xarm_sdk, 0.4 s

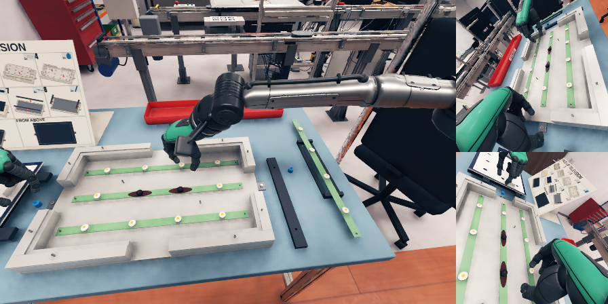R 455 56 80, 1 1 -100, 54 84 1, 18, tips 15 24 124, 15 70 125, 6 44 74, -10 40 66, -21 39 59. L 401 391 79, 0 -1 -100, -56 83 -1, 20, tips 15 -22 124, 15 -71 125, 6 -43 74, -10 -40 66, -21 -39 59. Base. Head -6 40. Camera 132 -9 444, 69 -8 -72, -10 -99 1
right.set_servo_cartesian([455.1, 56.5, 80.3, 179.2, 0.0, 147.2])
right.set_gripper_position(161)
right.move_thumb(14.7, 23.7, 124.5)
right.move_index(15.1, 70.3, 125.3)
right.move_middle(5.8, 43.5, 73.9)
right.move_ring(-9.6, 40.2, 66.0)
right.move_little(-21.4, 39.4, 59.4)
left.set_servo_cartesian([401.5, 390.5, 79.4, -179.6, -0.2, -146.2])
left.set_gripper_position(181)
left.move_thumb(15.1, -22.0, 124.3)
left.move_index(15.2, -71.4, 125.1)
left.move_middle(6.1, -43.5, 73.8)
left.move_ring(-9.9, -40.3, 65.5)
left.move_little(-21.5, -38.7, 59.1)
base.move(0.0, 0.0, 0.0)
head.move(-6.1, 39.8)

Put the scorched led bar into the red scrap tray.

right.set_servo_cartesian([449.7, 36.7, 80.4, 179.0, 0.3, 133.3])
right.set_gripper_position(123)
right.move_thumb(15.2, 23.3, 124.3)
right.move_index(14.7, 68.8, 125.3)
right.move_middle(5.9, 43.4, 74.7)
right.move_ring(-9.8, 40.2, 66.0)
right.move_little(-21.5, 39.3, 59.9)
left.set_servo_cartesian([407.0, 362.5, 78.8, -179.4, -0.1, -132.6])
left.set_gripper_position(97)
left.move_thumb(15.2, -25.7, 123.6)
left.move_index(15.3, -67.0, 124.4)
left.move_middle(5.7, -43.3, 73.0)
left.move_ring(-10.3, -40.2, 64.9)
left.move_little(-20.8, -39.7, 59.6)
base.move(0.0, -0.2, 0.0)
head.move(-6.0, 39.6)
